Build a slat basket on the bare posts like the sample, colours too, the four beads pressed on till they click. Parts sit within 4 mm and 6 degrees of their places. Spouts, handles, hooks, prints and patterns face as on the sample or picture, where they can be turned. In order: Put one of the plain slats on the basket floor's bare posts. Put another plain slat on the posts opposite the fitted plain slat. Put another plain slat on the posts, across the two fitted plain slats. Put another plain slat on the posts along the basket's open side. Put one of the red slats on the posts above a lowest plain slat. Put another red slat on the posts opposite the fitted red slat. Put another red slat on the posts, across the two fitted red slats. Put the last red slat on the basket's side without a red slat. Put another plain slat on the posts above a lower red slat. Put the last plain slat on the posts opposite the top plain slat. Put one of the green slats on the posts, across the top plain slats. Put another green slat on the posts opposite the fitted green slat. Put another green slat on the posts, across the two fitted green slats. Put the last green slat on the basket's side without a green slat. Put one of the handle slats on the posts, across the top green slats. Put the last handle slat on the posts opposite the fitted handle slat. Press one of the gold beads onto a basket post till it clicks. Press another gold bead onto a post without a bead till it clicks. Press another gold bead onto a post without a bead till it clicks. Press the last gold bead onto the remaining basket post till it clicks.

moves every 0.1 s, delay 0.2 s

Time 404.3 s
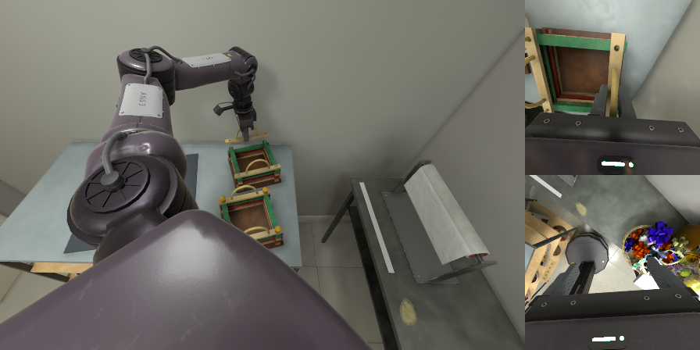C552 R618572218500600500564500423110e576493155 L483642408500600500472500596015e445550349 E550552

hold
hold
hold
L500504499
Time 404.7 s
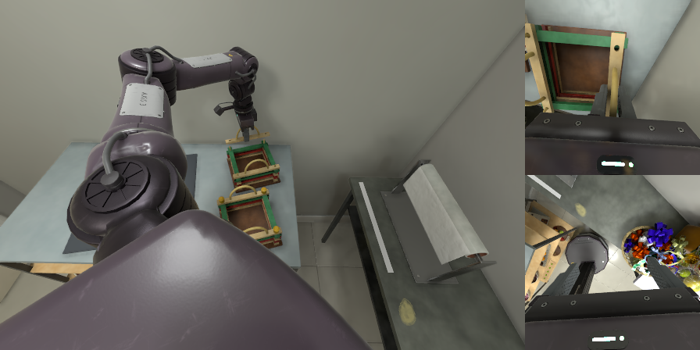C552 R618572218500600500564500423110e574493155 L483641408500600500472500596015e444550348 E550552

L501510499
L501509498
L500504498
L499501498
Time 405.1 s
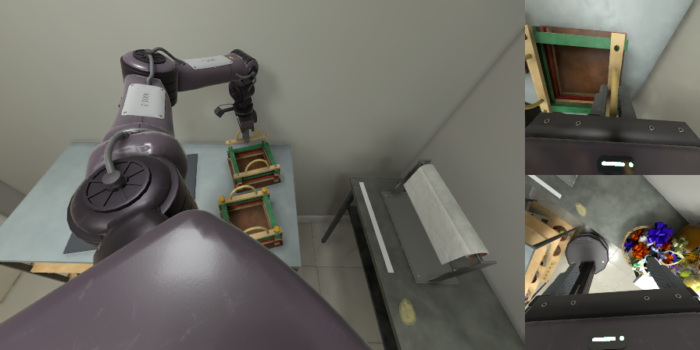C552 R618572218500600500564500423110e575493155 L483645408500600500472500596015e445551349 E550552

hold
hold
hold
hold
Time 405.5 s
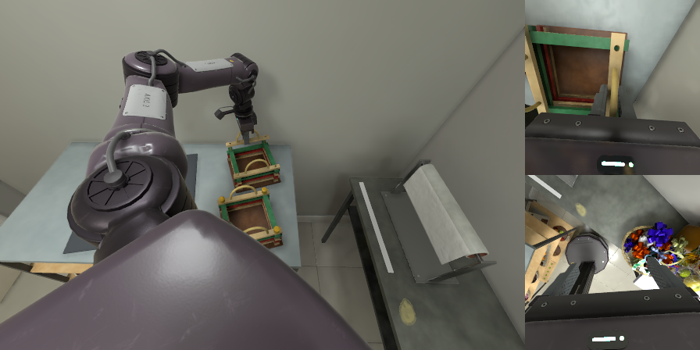C552 R618572218500600500564500423110e575493155 L483645408500600500472500596015e445551349 E550552

hold
hold
L500498498
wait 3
L498500501
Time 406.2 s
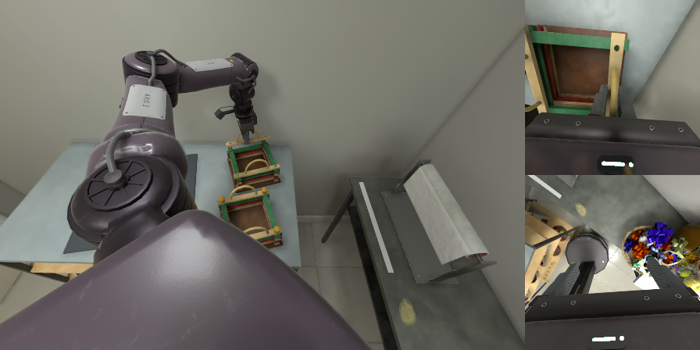C552 R618572218500600500564500423110e575493155 L483645408500600500472500596015e445551349 E550552

L497501503500499500500
L498502501
L499502499
L499504499
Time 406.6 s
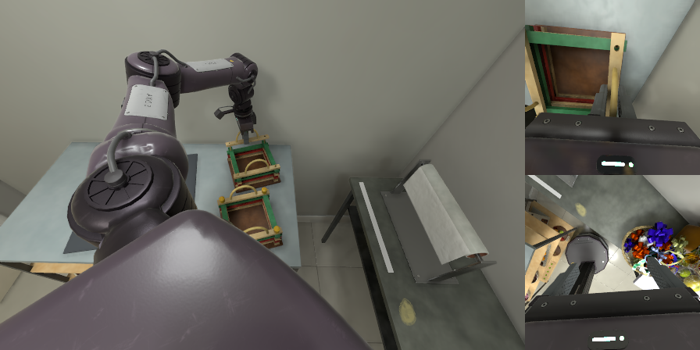C552 R618572218500600500564500423110e575493155 L482646409500600500471500596015e446552349 E550552

L499507499
L500510498
L500512498
L500509499
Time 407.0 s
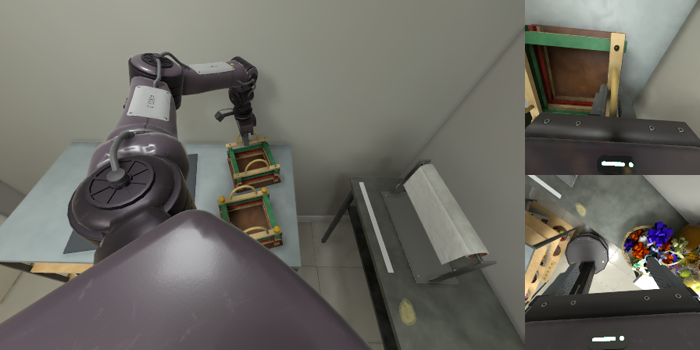C552 R618572218500600500564500423110e575493155 L482650409500600500471500596015e447553349 E550552

L500505499
hold
hold
hold
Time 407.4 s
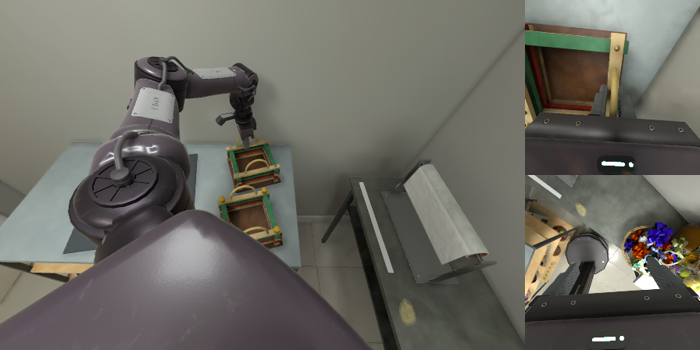C552 R618572218500600500564500423110e575493155 L482653409500600500471500596015e448554349 E550552

L500499498500500500516
hold
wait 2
L499497499
L499490499
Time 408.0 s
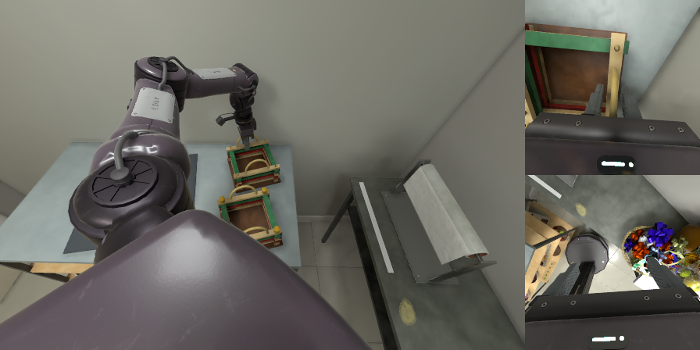C552 R618572218500600500564500423110e575493155 L482653409500600500471500596031e448554349 E550552

L500479498
L500463498
L499451497
L494451493500501500500
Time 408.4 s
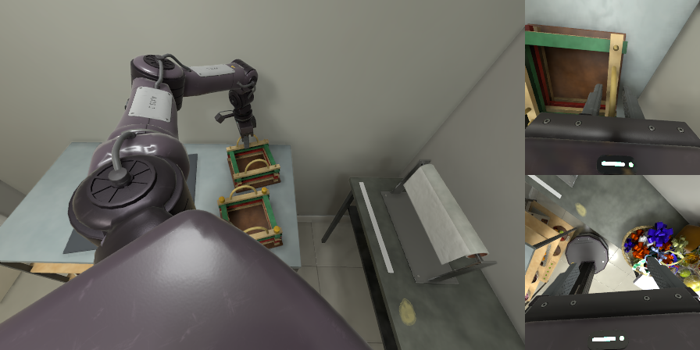C552 R618572218500600500564500423110e575493155 L482647409500600500471500596031e445551349 E550552

Re502499504 L487459487500502500500e481486493
L475482476500503500500
L465504467500505500500
L460516464499507500500
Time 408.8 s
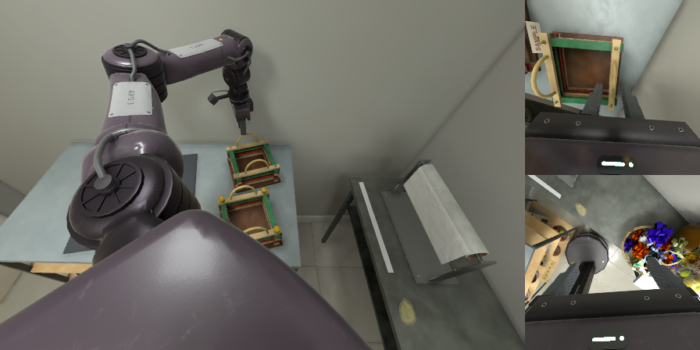C552 R618572218500600500564500423110e574493155 L478628405501600501473499596031e434547344 E550552

L461519464499507500500
L463520464500506500500
L464520465500506500500
L463520465500506500500e471497470
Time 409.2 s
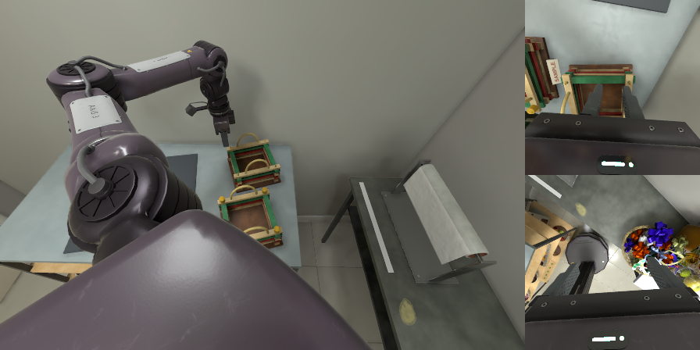C552 R618572218500600500564500423110e575493155 L461635390500600500483500599031e416552331 E550552

L463520465500506500500e475492470
L462520464500507500500
L463520465500507500500
L462521465500506500500
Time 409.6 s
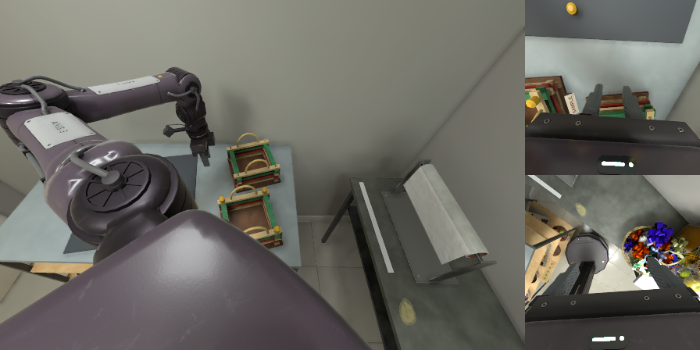C552 R618572218500600500564500423110e575493156 L445645375500600500493500600031e403551316 E550552

L464521466500506500500e484496467
L467520468500506500500
L472519473500505500500
L480516481
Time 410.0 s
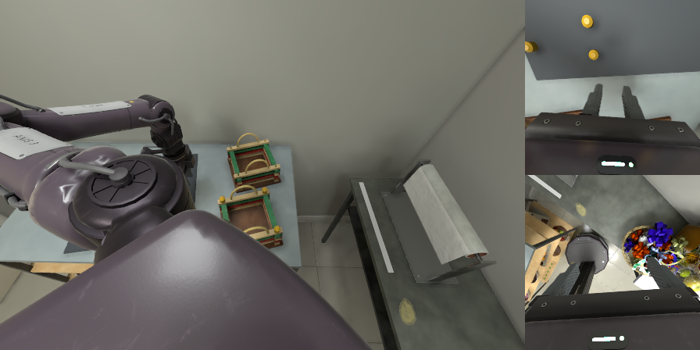C552 R618572219500600500564500423110e575493156 L429654360500600500502500600031e397548302 E550552

L489511490
L496505496
L499501498
hold
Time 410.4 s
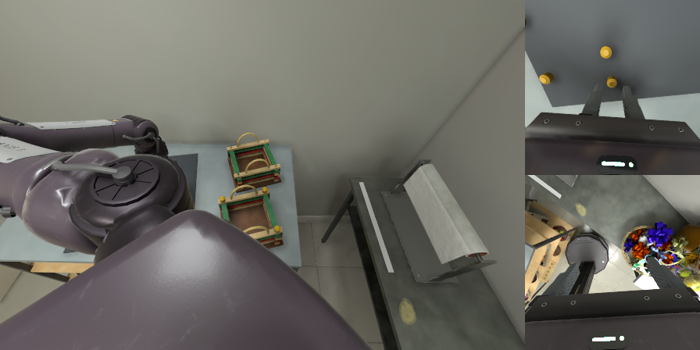C552 R618572219500600500564500423110e576493156 L421661353500600500506500600031e396547299 E550552

hold
L501509498
L501519499e502508509
L501520500e502509509
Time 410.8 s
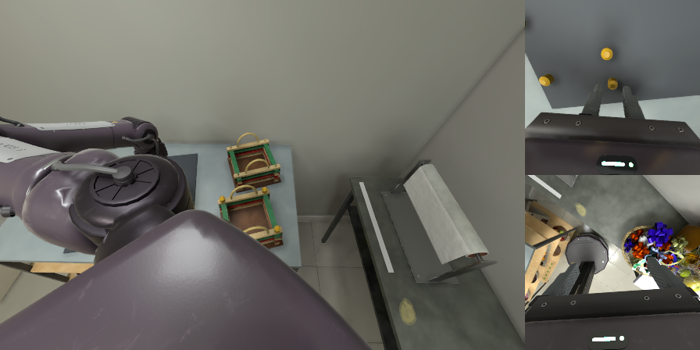C552 R618572219500600500564500423110e575493156 L421663353500600500506500600031e396548300 E550552

Re500500501 L501516500e502507507
L500509499
hold
hold
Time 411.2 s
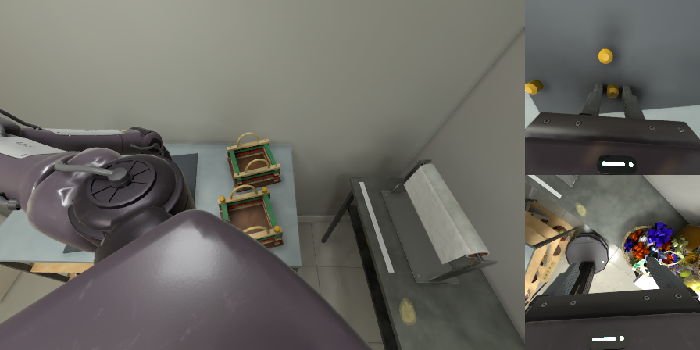C552 R618572219500600500564500423110e575493156 L422670353500600500506500600031e397551303 E550552

L500498498501500500468
hold
hold
hold
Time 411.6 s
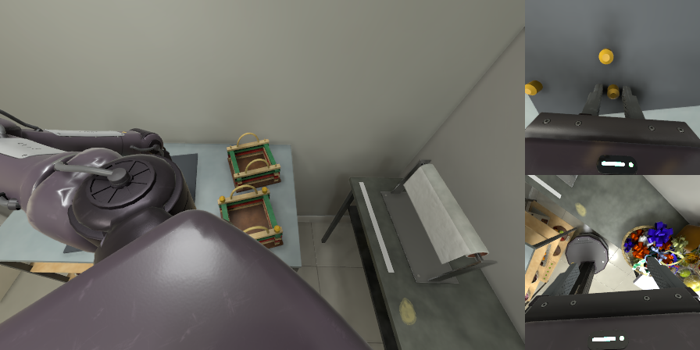C552 R618572219500600500564500423110e575493156 L422670353500600501506499600026e397551303 E550552

hold
hold
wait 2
L500490499
L501478501
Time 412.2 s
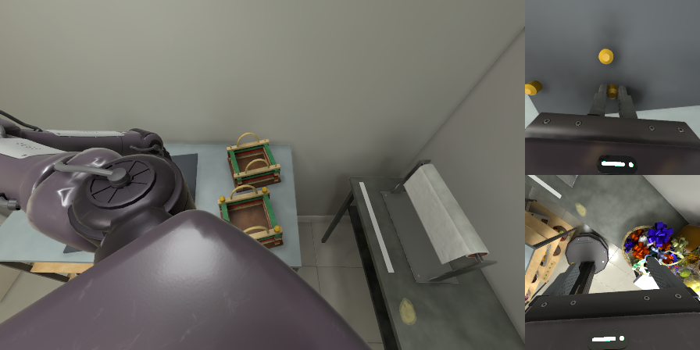C552 R618572219500600500564500423110e575493156 L422670353500600501506499600017e397551302 E550552

L509466505
L519459512
L528463521e505501514
L536471527e511505527
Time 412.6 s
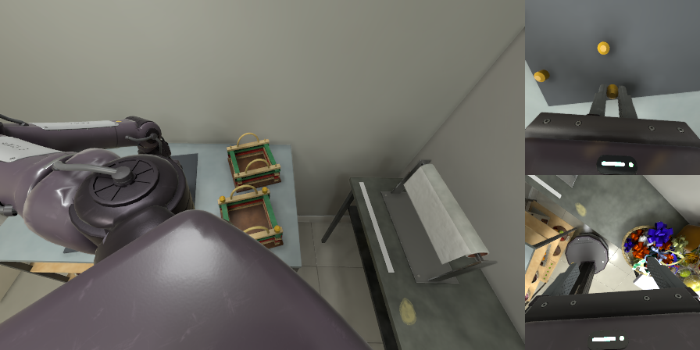C552 R618572219500600500564500423110e575493156 L426656356500600501506499600017e396547301 E550552

L540478531e515504535
L541482531e518507539
L542484531
L542484531
